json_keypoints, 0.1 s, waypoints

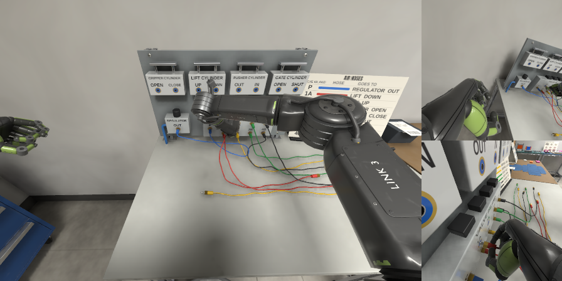R 618 -69 971, 53 12 -84, 0 -99 -14, 1, tips 16 35 106, 19 56 108, 7 46 62, -10 44 56, -22 42 51. L 408 431 1088, 14 -78 -61, -98 -17 -1, 15, tips 17 -25 106, 17 -68 108, 7 -43 74, -10 -40 66, -21 -39 60. Base. Camera 105 1 1342, 76 -1 -65, -2 -100 0
{"right": {"points": [553.9, -83.1, 1071.2, 618.1, -59.1, 972.1, 618.1, -79.4, 969.3], "thumb": [15.9, 35.3, 105.6], "index": [18.6, 56.0, 107.9], "middle": [6.5, 45.6, 62.2], "ring": [-10.3, 43.7, 55.9], "little": [-22.2, 41.5, 50.9]}, "left": {"points": [391.0, 524.7, 1161.2, 390.6, 428.2, 1087.6, 425.5, 434.4, 1087.8], "thumb": [17.1, -25.5, 106.2], "index": [17.1, -68.5, 107.6], "middle": [6.6, -43.4, 74.4], "ring": [-9.9, -40.0, 65.8], "little": [-21.5, -38.8, 59.6]}, "base": [0.0, 0.0, 0.000]}

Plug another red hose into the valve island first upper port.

{"right": {"points": [568.2, -76.7, 1073.4, 632.4, -52.8, 974.4, 632.5, -72.6, 971.7], "thumb": [19.0, 56.1, 92.5], "index": [23.6, 34.9, 91.8], "middle": [6.5, 45.7, 62.3], "ring": [-10.4, 43.8, 55.7], "little": [-21.9, 42.4, 50.2]}, "left": {"points": [389.7, 524.6, 1161.5, 388.9, 428.0, 1088.1, 424.7, 434.3, 1088.4], "thumb": [17.0, -25.4, 106.2], "index": [17.1, -69.0, 107.5], "middle": [6.6, -43.4, 73.7], "ring": [-10.0, -40.0, 65.4], "little": [-21.2, -38.7, 59.7]}, "base": [0.1, 0.7, 0.000]}
